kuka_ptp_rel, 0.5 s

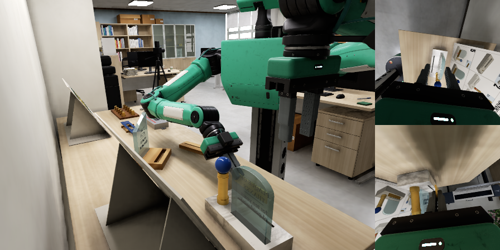R joints 65 14 -79 93 -126 41 14, 618 180 77, 34 75 -57, -91 41 0, 3. L joints 102 37 -89 61 94 -102 -90, 737 345 269, 1 0 -100, 91 -42 1, 40. Torso joints 591. Camera 1143 441 411, -73 -60 -31, -62 78 -4

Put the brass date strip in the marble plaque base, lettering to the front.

R: PTP_REL {A1 0.40, A2 -2.20, A3 0.11, A4 -4.38, A5 1.86, A6 -1.93, A7 -2.67}
R: GRIP(0.2)
L: PTP_REL {A1 -0.02, A2 -0.01, A3 -0.01, A4 -0.08, A5 0.00, A6 0.02, A7 -0.07}
